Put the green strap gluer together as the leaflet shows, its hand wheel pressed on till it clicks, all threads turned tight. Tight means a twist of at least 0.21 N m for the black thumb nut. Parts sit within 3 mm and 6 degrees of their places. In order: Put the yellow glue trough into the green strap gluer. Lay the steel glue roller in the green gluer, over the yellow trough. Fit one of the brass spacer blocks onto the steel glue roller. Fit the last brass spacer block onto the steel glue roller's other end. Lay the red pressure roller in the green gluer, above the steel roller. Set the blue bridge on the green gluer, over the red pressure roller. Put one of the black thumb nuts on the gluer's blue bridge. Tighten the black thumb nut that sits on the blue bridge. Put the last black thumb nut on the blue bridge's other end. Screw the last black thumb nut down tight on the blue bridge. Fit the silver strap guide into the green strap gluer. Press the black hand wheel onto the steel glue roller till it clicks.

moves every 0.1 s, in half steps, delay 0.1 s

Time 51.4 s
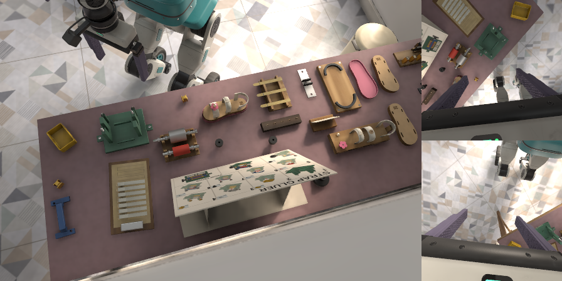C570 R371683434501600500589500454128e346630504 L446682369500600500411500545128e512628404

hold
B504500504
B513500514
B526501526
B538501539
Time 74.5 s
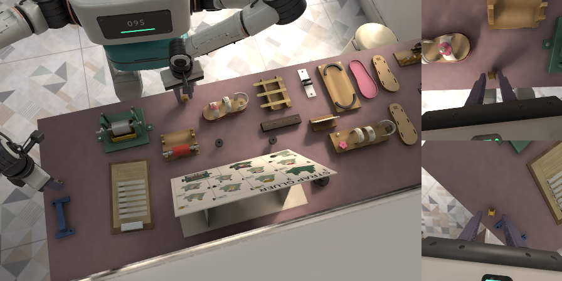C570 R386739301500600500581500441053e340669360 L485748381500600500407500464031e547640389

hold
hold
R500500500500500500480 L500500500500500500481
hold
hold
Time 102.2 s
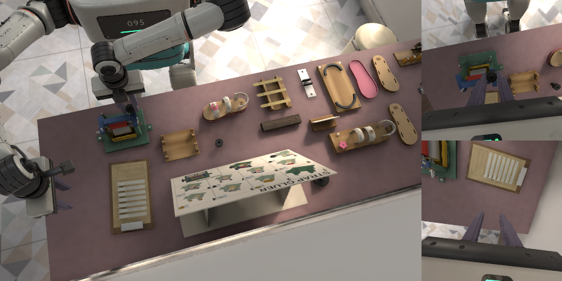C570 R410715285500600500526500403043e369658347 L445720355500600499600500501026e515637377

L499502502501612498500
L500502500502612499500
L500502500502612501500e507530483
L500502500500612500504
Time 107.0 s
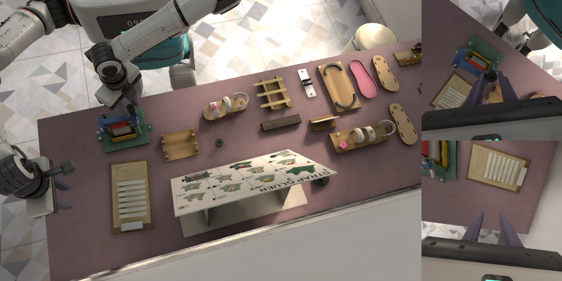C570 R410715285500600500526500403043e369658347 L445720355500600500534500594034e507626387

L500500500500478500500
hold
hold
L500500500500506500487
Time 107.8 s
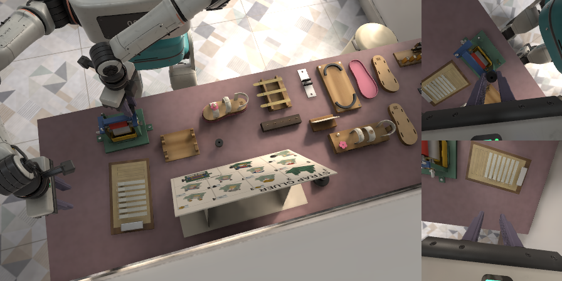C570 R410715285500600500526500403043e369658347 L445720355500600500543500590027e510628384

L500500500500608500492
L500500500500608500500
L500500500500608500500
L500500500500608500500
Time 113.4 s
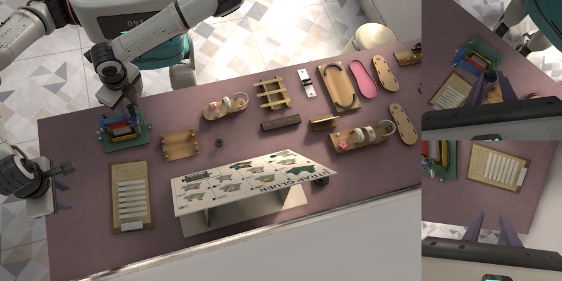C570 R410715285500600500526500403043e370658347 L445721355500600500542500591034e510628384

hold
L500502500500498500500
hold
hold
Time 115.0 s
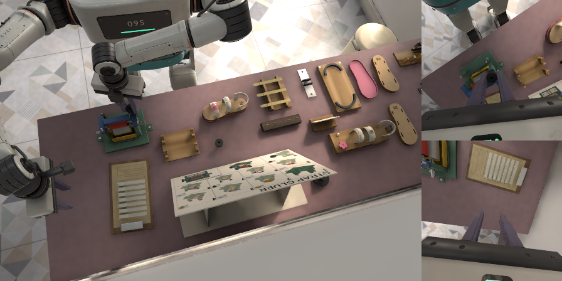C570 R410715285500600500526500403043e369658347 L445721355500600500594500466026e517642374

L502500501500608500500
L502500501501610498500
L502500501501610498500
L502500501501610498500
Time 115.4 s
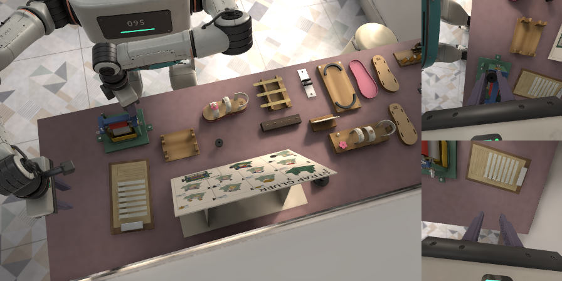C570 R410715285500600500526500403043e369658347 L445721355500600500547500412026e518648371

L502500501501610498500
L502500501501608498500e501522490
L502500501501608498500
L502500501501610498500
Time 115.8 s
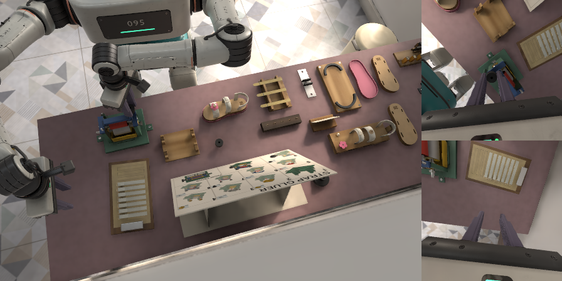C570 R410715285500600500526500403043e369658347 L445721355500600500466500406026e519654368

L502500501501610498500
L500500500500610500500
L500500500500610500500e497516495
L500500500501610498500
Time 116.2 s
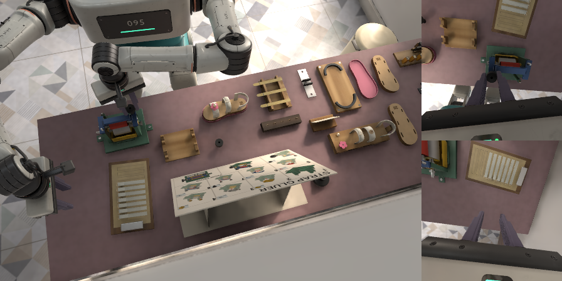C570 R410715285500600500526500403043e369658347 L445721355500600500407500462026e519660366

L500500500501610498500
L500500500501610498500
L500500500500610500500
L500500500500602500500
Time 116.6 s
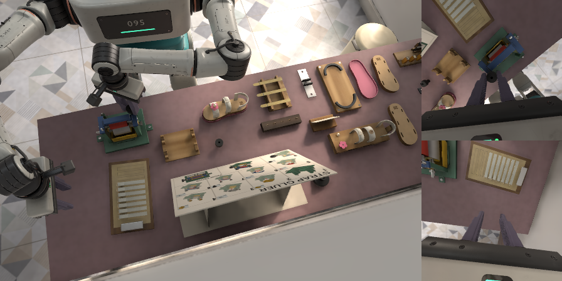C570 R410715285500600500526500403043e369658347 L445721355500600500415500553026e519665364

L500500500501562498500
L500500500500522500500
hold
hold
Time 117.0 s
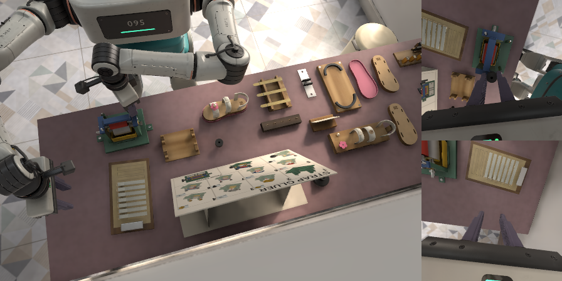C570 R410715285500600500526500403043e369658347 L445721355500600500441500581026e518667364

L500500500500494500510
L500500500500482500508
L500500500500444500500
L500500500500408500500
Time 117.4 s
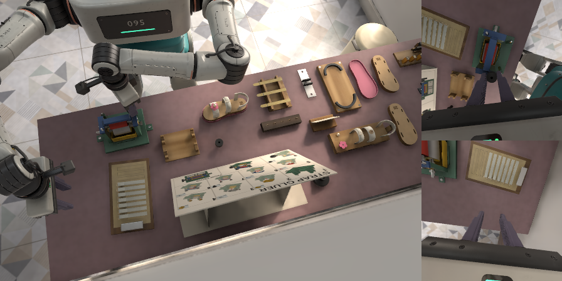C570 R410715285500600500526500403043e369658347 L445721355500600500437500577026e518667364

L500500500500394500500e502474507
L500500500500392500500
L502500501500390500500
L500500500500390500500
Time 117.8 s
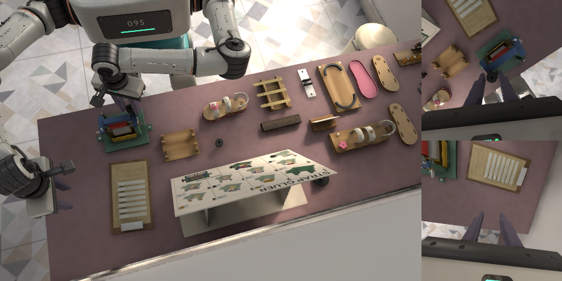C570 R410715285500600500526500403043e369658347 L445721355500600500401500513034e519662365

L500500500500390500500
L500500500500390500500
L500500500500392500500
L500500500499392502500e501472511
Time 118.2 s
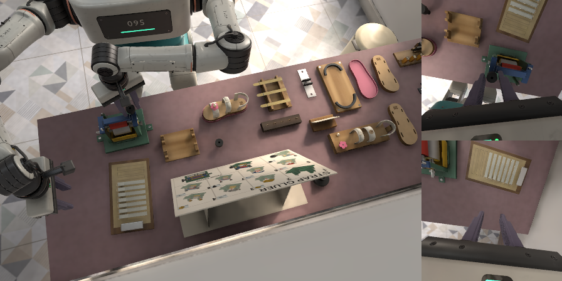C570 R410715285500600500526500403043e369658347 L445721355501600500425501434034e519658366

L500500500499390502500
L500500500500390500500
L500500500500390500500
L500498500500390500500
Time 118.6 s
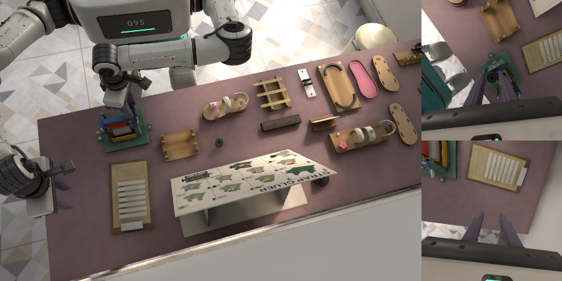C570 R410715285500600500526500403043e369658347 L445721355500600500498500400034e519652369

L500498500500392500500e497466518
L500500500500392500500
L500500500500390500500
L500500500500390500500
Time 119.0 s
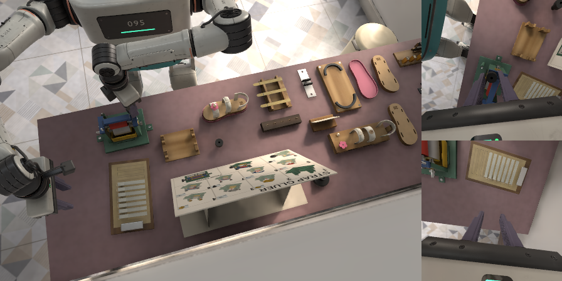C570 R410715285500600500526500403043e370658347 L445721355500600501573500431034e518645372

L499500502500392500500
L499500502498392499500
L500500500498390499500e484462524
L501500498500390500500
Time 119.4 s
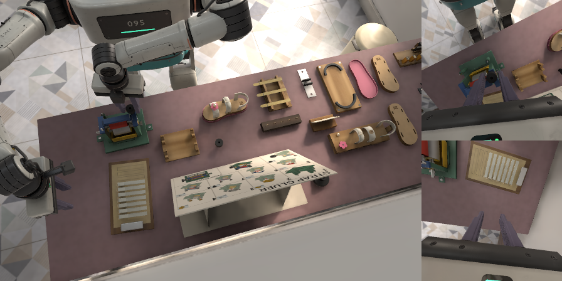C570 R410715285500600500526500403043e370658347 L445721355500600500598500519034e515636378

L501500498500390500500
L500500500500390500500
L499500502500392500500
L500500500500400500500
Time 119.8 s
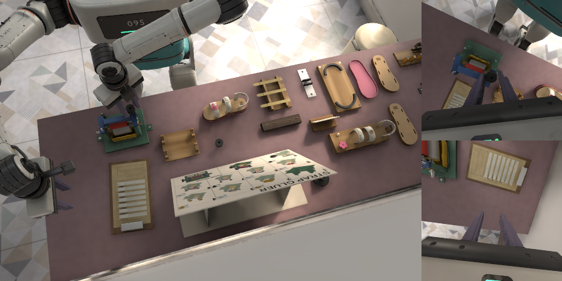C570 R410715285500600500526500403043e369658347 L445721355500600500551500586034e510629383

L500500500500438500500
L500498500500478500500
hold
hold
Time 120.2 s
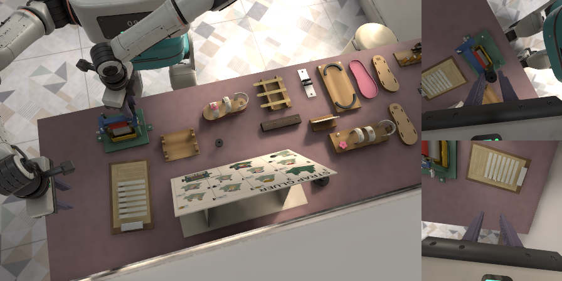C570 R410715285500600500526500403043e369658347 L445721355500600500515500599034e508627386

L500500500500506500486
L500500500500520500500
L500502500500556500500
L500502500500590500500e519522479
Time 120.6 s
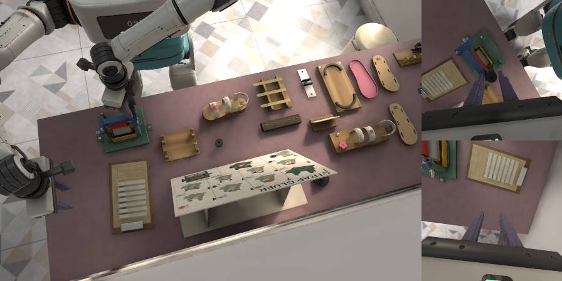C570 R410715285500600500526500403043e369658347 L445721355500600500522500598026e509627385

L500502500500606500500
L499502502500610500500
L499502502500610500494
L499502502502610501500
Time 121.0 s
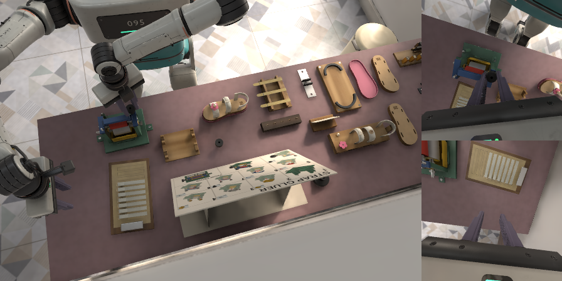C570 R410715285500600500526500403043e369658347 L445721355500600500588500547025e514635378

L499502502502610501500
L501502502502610501500
L501502502502610501500
L501502502501610498500e507530483
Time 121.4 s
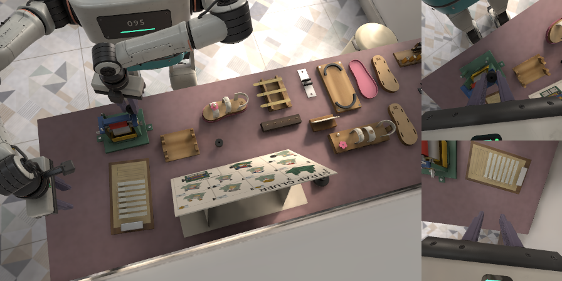C570 R410715285500600500526500403043e369658347 L445721355499600500597500476025e517642374

L501502502501610498500
L501502502501610498500
L502502501501610498500
L502502501501610498500
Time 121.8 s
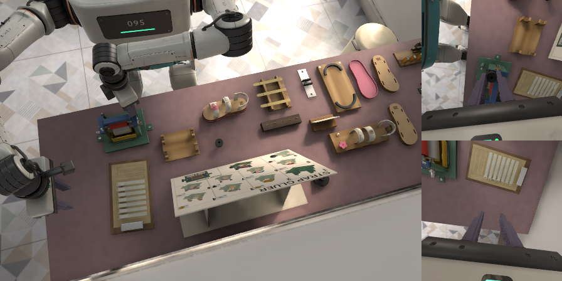C570 R410715285500600500526500403043e369658347 L445721355499600500547500411025e519649370

L502502501501610498500e501524490
L502502501501610498500
L502502501501610498500
L502502501501610498500
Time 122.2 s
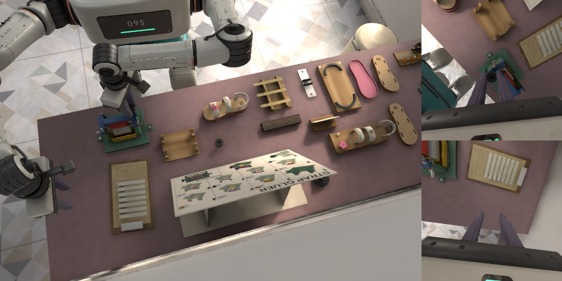C570 R410715285500600500526500403043e369658347 L445721355499600500465500406025e519655368

L502502501501610498500
L502502501501610498500e498518493
L502502501501610498500
L502502501500610500500
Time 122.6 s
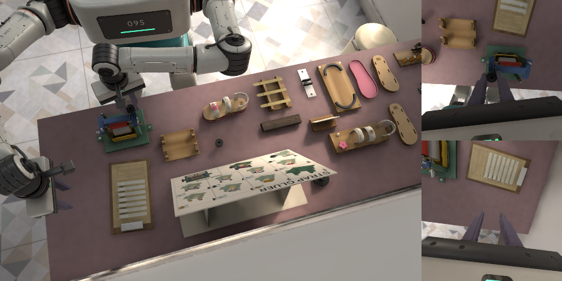C570 R410715285500600500526500403043e370658347 L445721355500600500407500464025e519660366

L500502500500610500500
L500502500498610499500
L500502500498610499500
L500502500500604500500
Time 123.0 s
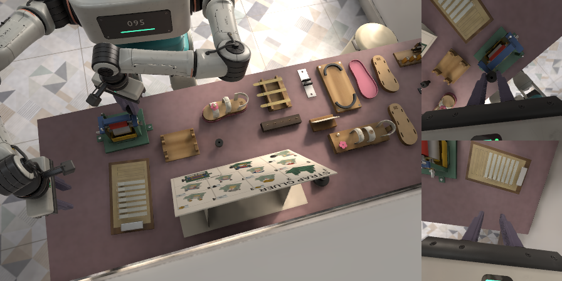C570 R410715285500600500526500403043e369658347 L445721355500600500416500554025e519666364

L500502500501564498500
L500502500500522500500
hold
hold
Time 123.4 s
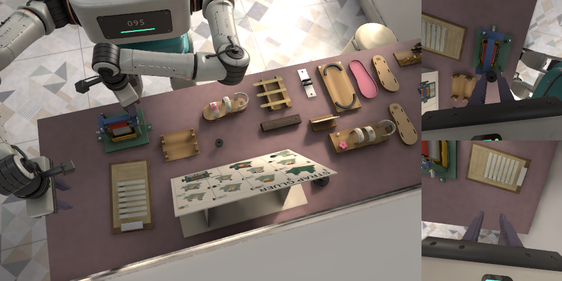C570 R410715285500600500526500403043e369658347 L445721355500600500443500583025e518668364

L500502500500494500510
L500502500500480500509
L500502500500444500500e501482504
L500502500500408500500
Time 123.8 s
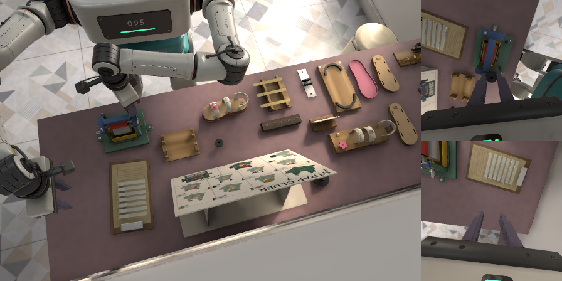C570 R410715285500600500526500403043e369658347 L445721355500600500434500575033e519666364

L500498500500392500500
L500500500500390500500
L500500500500390500500
L500500500500390500500
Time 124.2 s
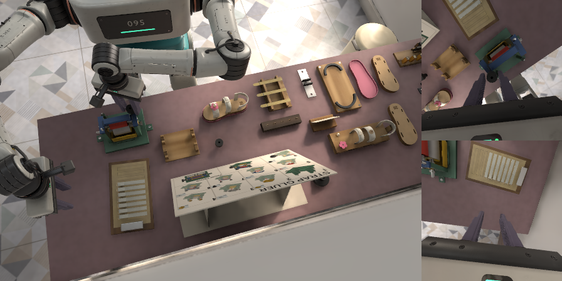C570 R410715285500600500526500403043e369658347 L445721355501600500400501504034e519662365

L500498500500390500500
L500500500499390502500
L500500500499390502500e503472509
L500500500500390500500
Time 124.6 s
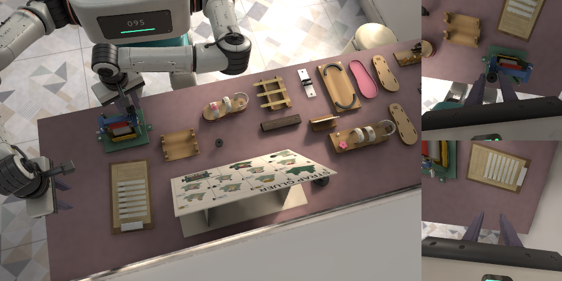C570 R410715285500600500526500403043e369658347 L445721355500600500430500428034e519657367

L500500500500390500500
L500500500500390500500
L500498500500390500500
L500500500500390500500e497468516
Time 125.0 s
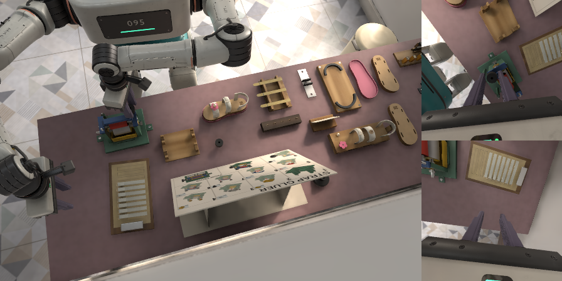C570 R410715285500600500526500403043e369658347 L445721355500600500507500400034e519651369

L498500499499390502500
L500500500499390502500
L500500500500390500500
L500500500500392500500
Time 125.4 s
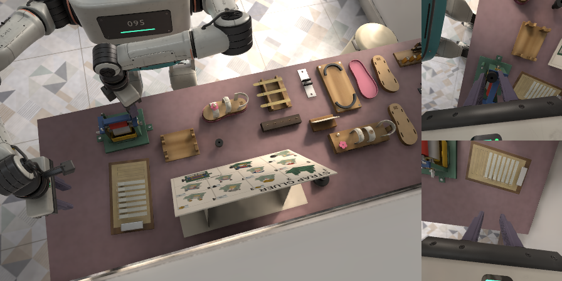C570 R410715285500600500526500403043e369658347 L445721355499600500572501431034e518646372

L500500500500392500500
L500500500500390500500e487462523
L500500500500390500500
L500500500500390500500
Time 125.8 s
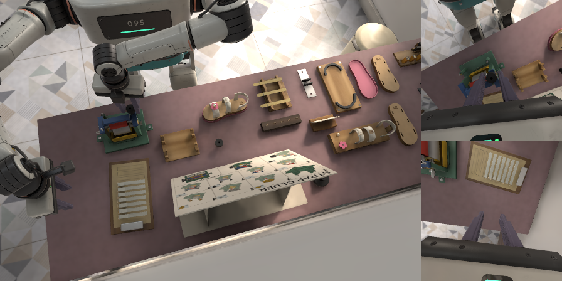C570 R410715285500600500526500403043e370658347 L445721355499600500598501518034e515637377

L500500500500390500500
L500498500500390500500
L500500500500390500500
L500500500500398500500
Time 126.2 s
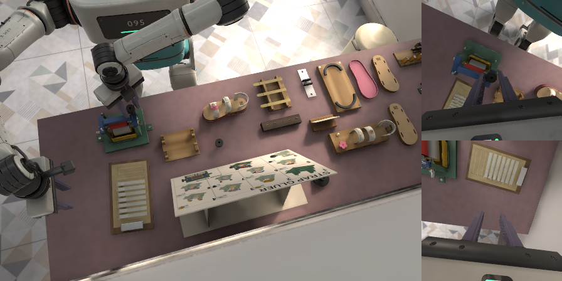C570 R410715285500600500526500403043e369658347 L445721355499600500552501586034e511630383

L500500500500438500500
L500500500500480500500
hold
hold
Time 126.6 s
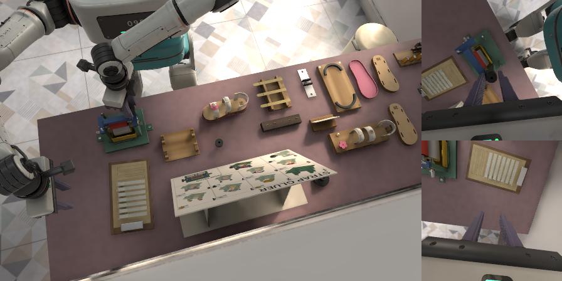C570 R410715285500600500526500403043e369658347 L445721355500600500516500599034e509627385

L500500500500506500482
L500500500500518500500
L500500500500554500500
L500500500501590498500
